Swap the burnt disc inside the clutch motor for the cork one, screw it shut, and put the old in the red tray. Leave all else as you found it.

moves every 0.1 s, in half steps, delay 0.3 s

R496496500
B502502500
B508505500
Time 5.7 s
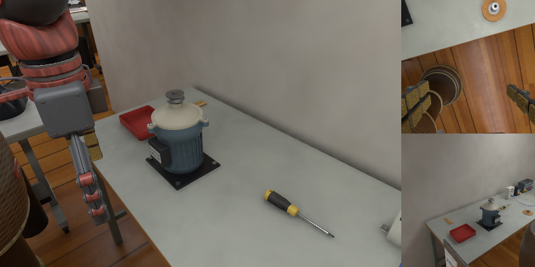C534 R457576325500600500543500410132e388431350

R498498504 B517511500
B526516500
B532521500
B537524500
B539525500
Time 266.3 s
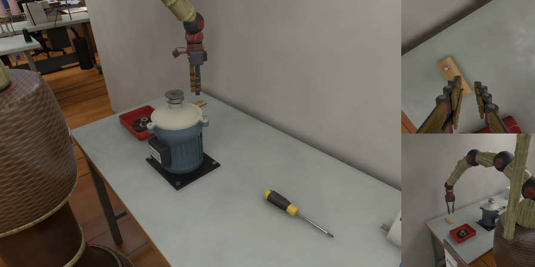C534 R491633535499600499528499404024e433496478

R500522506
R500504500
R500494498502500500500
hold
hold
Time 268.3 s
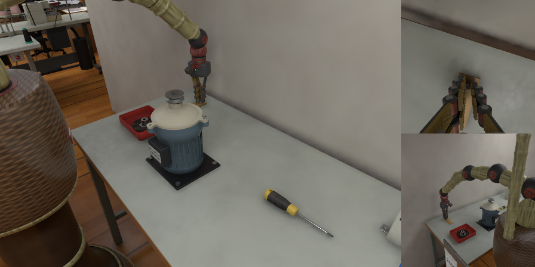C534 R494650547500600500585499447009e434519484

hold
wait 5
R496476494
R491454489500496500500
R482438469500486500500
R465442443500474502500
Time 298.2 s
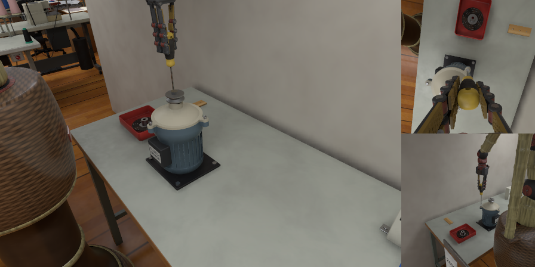C534 R473562462500600500560500580031e401425426

hold
hold
R500498498
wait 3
R500512496500514500500
R500524496500534500500
R502522498500570500500
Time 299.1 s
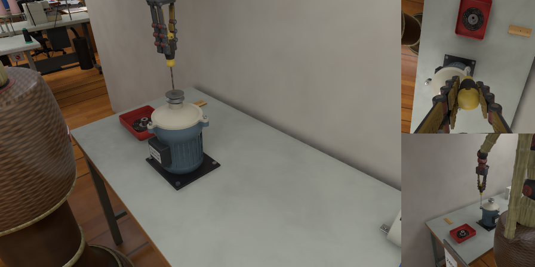C534 R473562462500600500561500579031e401425426

R504506498500600500500
R504504496500618500500
R504504494500622498500
R504504494500622498500
R503504492500622500500
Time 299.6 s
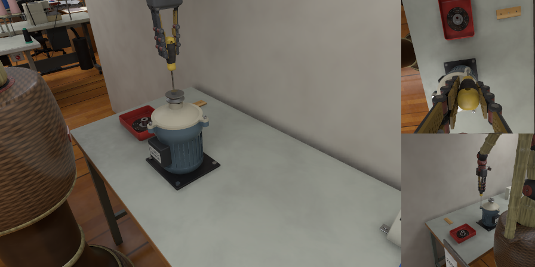C534 R474565462500600500589500545031e403427427

R501504492500622500500
R499504490500622500500
R497504490500622498500
R497504490500622500500
R495504490500622500500
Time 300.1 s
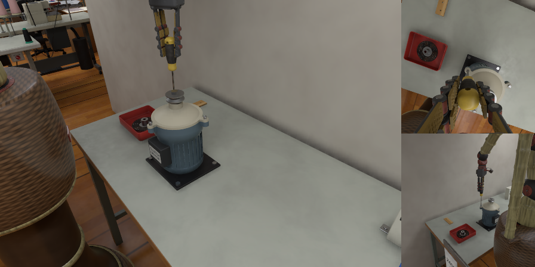C534 R475565461500600500576500435031e404427426

R495504490500622500500
R493504493500622500500
R493504493500622500500
R491504493500622500500
R492504495500622500500
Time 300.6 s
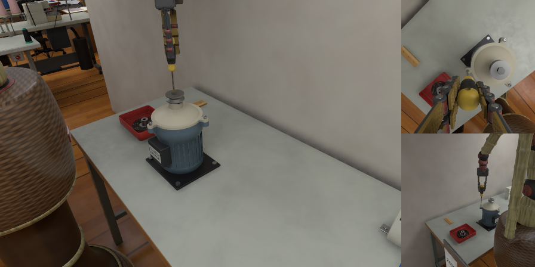C534 R475565460500600500478500402031e404427426

R492504497500622500500
R492504497500622500500
R492504497500622500500
R492504499500622500500
R492504499500622500500
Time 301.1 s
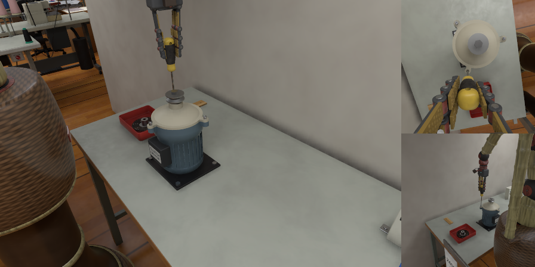C534 R474565459500600500404500473031e403426426

R492502499500612500500
R494492498500560500500
R498482496500496500500
R500478494500436502500
R503480492502400502500
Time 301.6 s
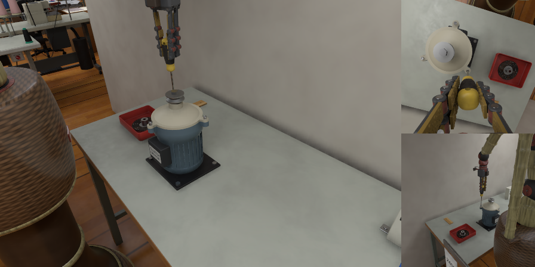C534 R473565460500600500422500562031e402426425

R503488492502384500500
R506492494502380500500
R506496496500378500500
R506496498500378500500
R506496500500378500500
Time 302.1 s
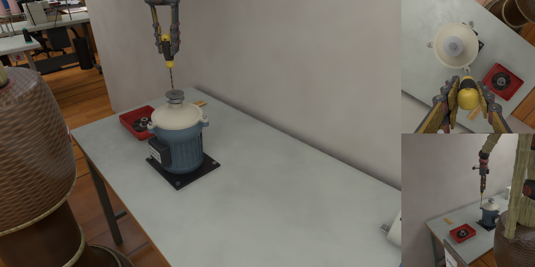C534 R473562459500600500400500504031e401425424

R504496500500380500500
R502496502502380500500
R502496502502378500500
R502496502502378500500
R502498504500378500500
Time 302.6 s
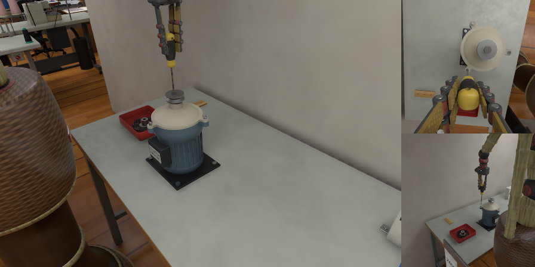C534 R475562459500600500449500414031e402425425

R500498504500378500500
R498496504500378500500
R494496502502380500500
R494496502502380500500
R492496501502378500500
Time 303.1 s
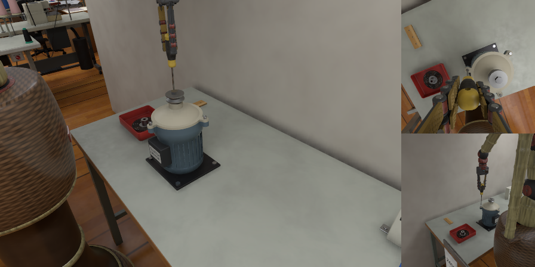C534 R476562461500600500552500415031e402426426

R494496500500378500500
R494496498500378500500
R494496498500378500500
R492496497502380500500
R492496495502388500500
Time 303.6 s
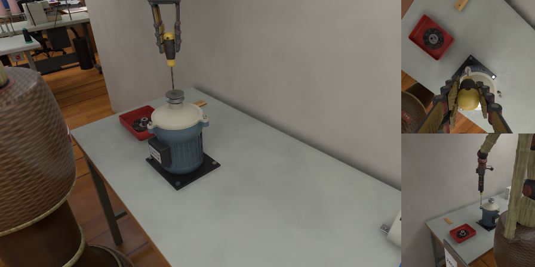C534 R474562462500600500600500505031e402426426

R494496494502426500500
R498498496500470500500
Re515494507
R500498498500500500500
hold
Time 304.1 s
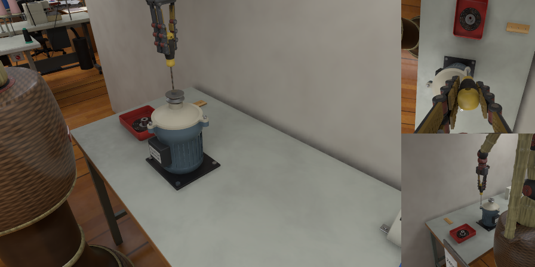C534 R473562462500600500563500578031e401425425

hold
R498510496500514500500
R500524496500534500500
R502522496500568500500
R506508498500600500500
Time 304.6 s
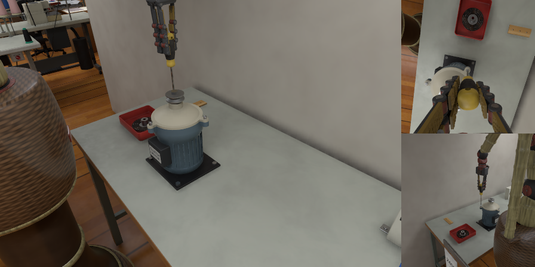C534 R473562462500600500561500579031e402425426

R504504496500618498500
R504504494500622498500
R504504494500622498500
R503504492500622500500
R501504492500622500500
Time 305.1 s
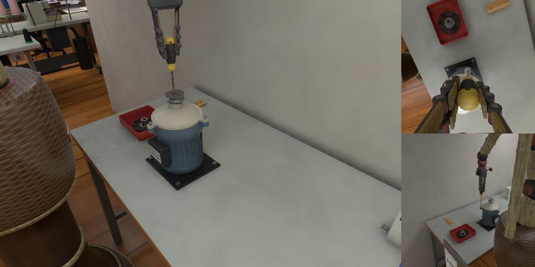C534 R474565462500600500599500515031e404426427

R499504490500622500500
R497504490498622500500
R495504490500622500500
R495504490500622500500
R493504493500622500500
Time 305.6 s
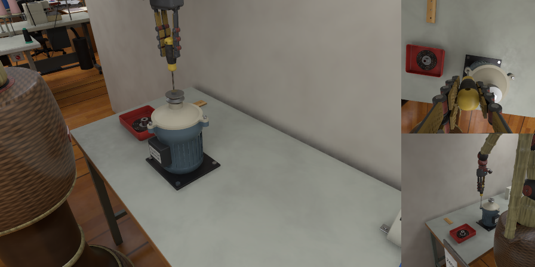C534 R475565461500600500560500420031e404427426

R493504493500622502500
R494504494500622502500
R494504494500622502500
R492504495500622500500
R492504495500622500500
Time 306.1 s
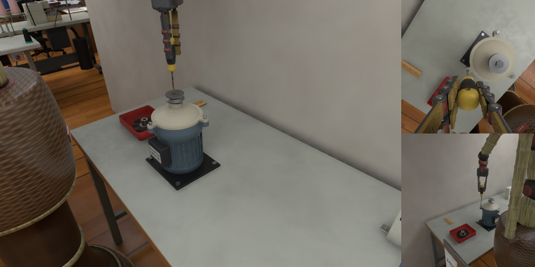C534 R475565460501600500459500409031e404426426

R492504497500624500500
R492504499502624500500
R492504499502622500500
R492504499502622500500
R494502498500612500500
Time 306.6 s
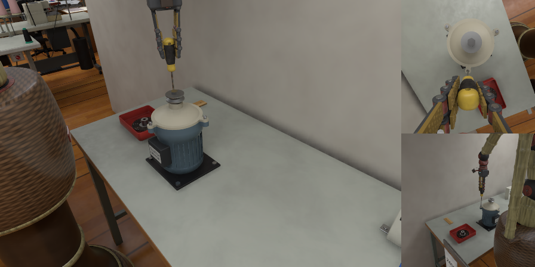C534 R474565460500600499400500494031e403426426

R494492498500560502500
R496482496500496502500
R500476494500436502500
R501478492502400500500
R501488492502384500500
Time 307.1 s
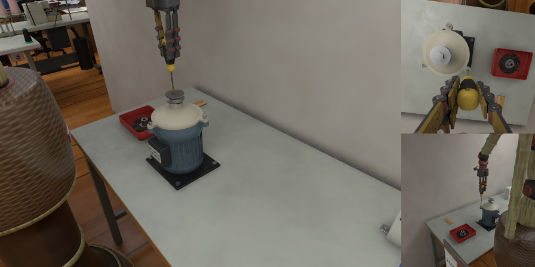C534 R473565460501600500427501568031e402426426

R504494494500380500500
R506498496500378500500
R506496500500378500500
R506496500502380500500
R504496500502380500500
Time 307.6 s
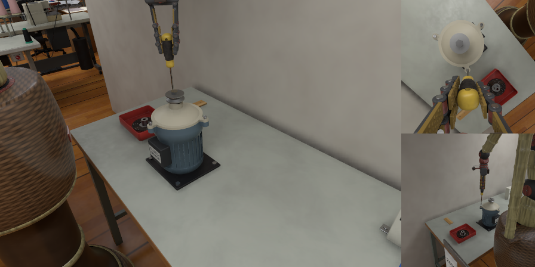C534 R473562459500600500402500482031e401425425

R502496500500378500500
R502496502500378500500
R500496504500378500500
R500498504502380500500
R498498502502380500500
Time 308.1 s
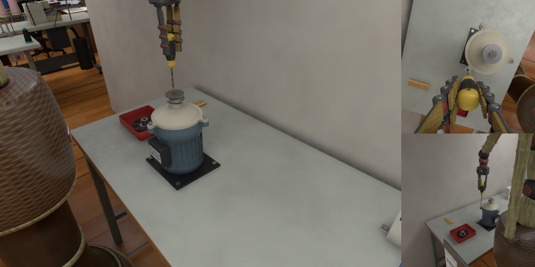C534 R475562460500600500469500405031e402425425

R498496502500378500500
R496496500500378500500
R496496502500378500500
R494498500502378500500
R494496500502378500500
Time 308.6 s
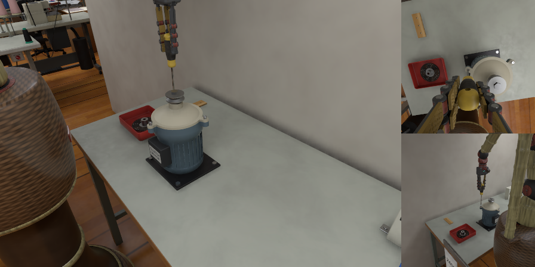C534 R475562461500600500560500420031e402426426

R492496499500380500500
R492496497500380500500
R492498497500378500500
R494496494502386500500
R496496496502426500500
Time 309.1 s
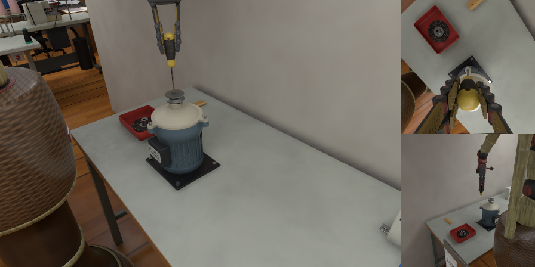C534 R474562462500600500599500515031e402425426

hold
R500496496500494500500
hold
hold
hold
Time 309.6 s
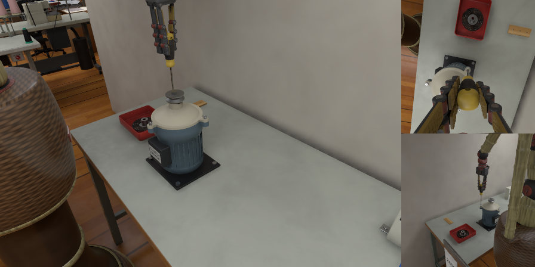C534 R473562462500600500561500579031e401425426

R500496496
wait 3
R500512498500514500500
R500526498500534500500
R502524496500570500500
R504506496500600500500
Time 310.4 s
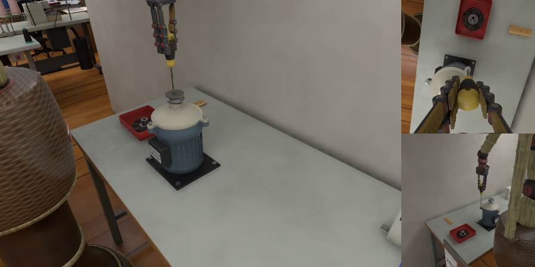C534 R473563462500600500563500578031e402425426

R502502496500618498500
R502502496500622498500
R502502494500622500500
R502502494500622500500
R501502492500622500500
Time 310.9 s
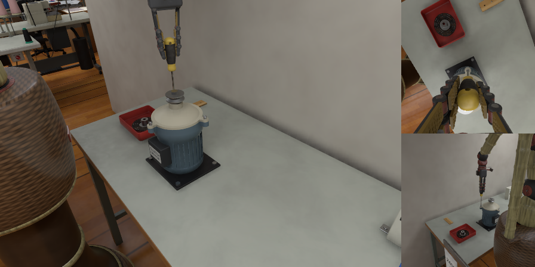C534 R474565462500600500600500504031e403427427

R499502492500622500500
R497502492500622500500
R497502492500622500500
R495502492500622500500
R496502494500622500500
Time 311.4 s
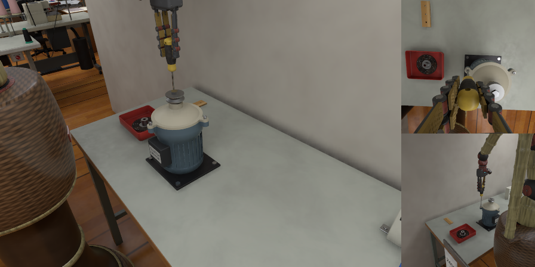C534 R475566461500600500551500414031e404427426

R496502494500622500500
R496502494500622502500
R494502494502624500500
R494502494502624500500
R494502496502622500500
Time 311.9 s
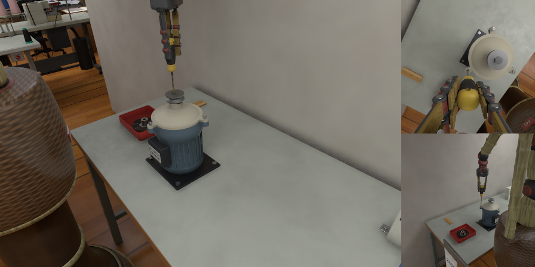C534 R475566460500600499449500414031e404427426

R494502498502622500500
R494502498500622500500
R494502498500622500500
R494502498500622500500
R494502498502612500500
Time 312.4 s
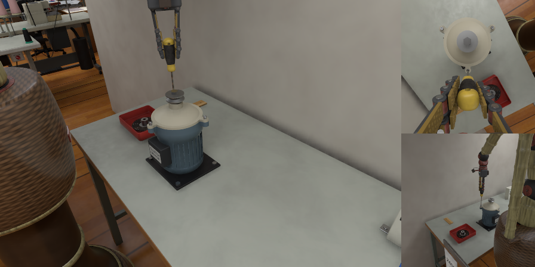C534 R474566460500600500400500505031e403427426

R496492496502560500500
R496482496502498500500
R500476494500438500500
R502478494500400500500
R502488494500382500500
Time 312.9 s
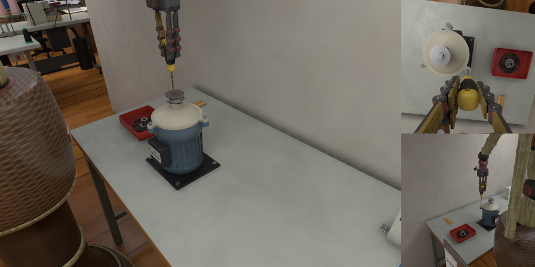C534 R473565460500600500423500564031e402426425

R504494496500378500500
R504498496500378500500
R504496498500380500500
R502496498500380500500
R502496500500378500500
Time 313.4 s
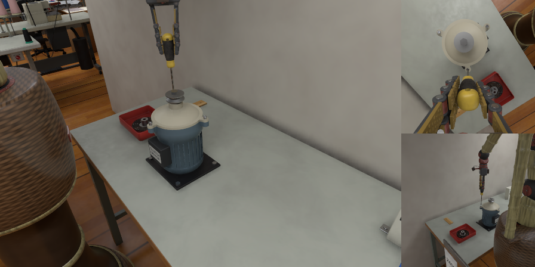C534 R474562460500600500404500472031e401425425

R502496500500378500500
R502496500500378500500
R502496502502380500500
R500496502500380502500
R498496502500378500500
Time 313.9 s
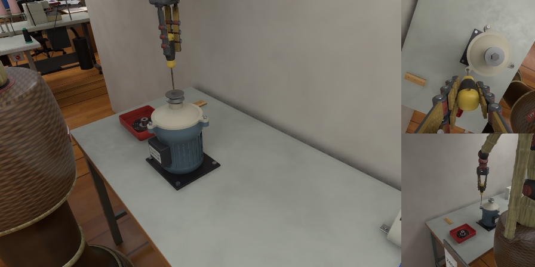C534 R475562460501600500479500402031e402426425

R498496502500378500500
R496496500502378500500
R496496500502378500500
R496496500500378500500
R496496498500380500500
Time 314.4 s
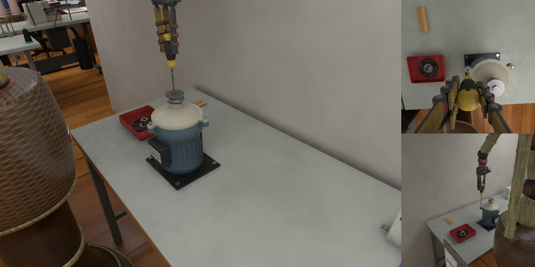C534 R475562461500600500576500435031e402426426

R496496498500380500500
R494498498502378500500
R494496496502378500500
R494496494500386500500
R496496494500426500500
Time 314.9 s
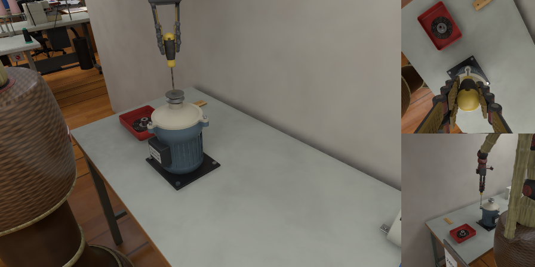C534 R474562462500600500593500536031e401426426

R496498496500470500500
hold
hold
R500512498500514500500
R502526496500534500500
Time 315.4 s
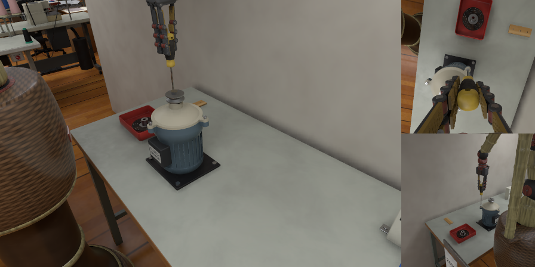C534 R473562462500600500561500579031e401425425

R502524496500570500500
R504506496500600500500
R502502496500618500500
R502502496500622500500
R500502494500622500500
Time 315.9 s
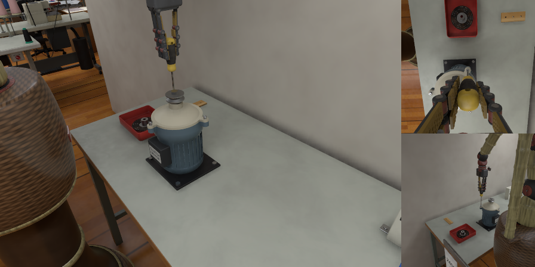C534 R474566462500600500589500546031e403427426

R500502494500622500500
R498502494500622500500
R498502494500622500500
R497502492500622500500
R497502492500624500500
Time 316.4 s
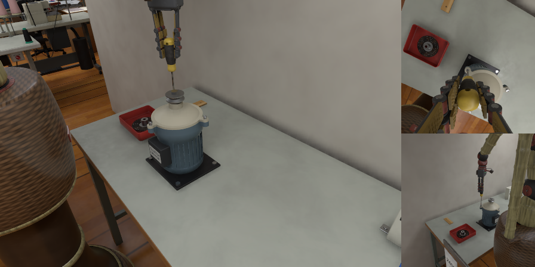C534 R475566461500600500583500444031e404427426

R496502494500624500500
R496502494500622500500
R496502494502622500500
R496502494502622502500
R496502496502622502500
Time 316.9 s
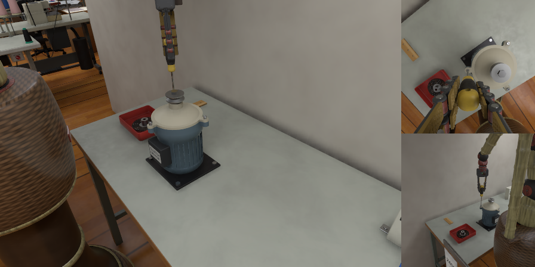C534 R474566461501600499500499400031e403427426

R494502496502622500500
R494502498500622500500
R494502498500622500500
R496502498502624500500
R496502498502624500500
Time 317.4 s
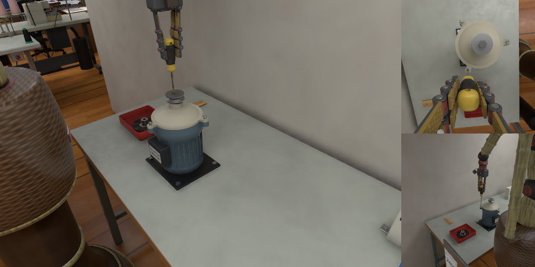C534 R474566460500600500407500462031e403427426

R496502498502622500500
R496500498500612500500
R496492498500560500500
R496482496500498500500
R498476494502438500500
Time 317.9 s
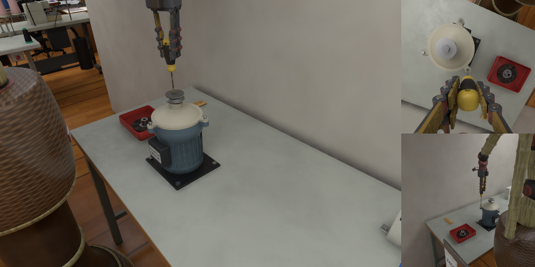C534 R473566461500600500422500562031e403427426

R500478494502400502500
R502486494500382502500
R504494496500378500500
R504498496500378500500
R502498496500380500500
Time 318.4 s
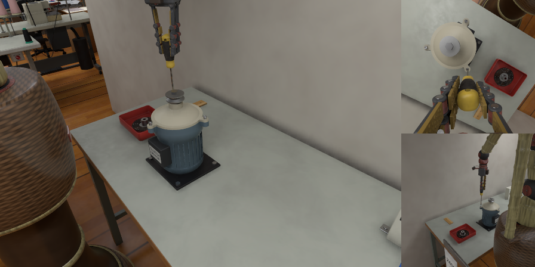C534 R473563460500600500403500525031e401425425

R502496498500380500500
R502496498502378500500
R502496500502378500500
R502496500502378500500
R500496500500378500500
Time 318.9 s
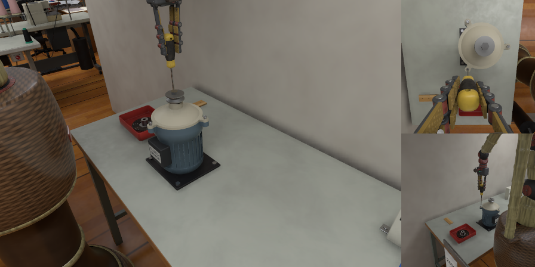C534 R474563460500600500440500420031e401426425

R500496500500380500500
R498496500500380500500
R498496500500378500500
R498496500500378500500
R498496500502378500500
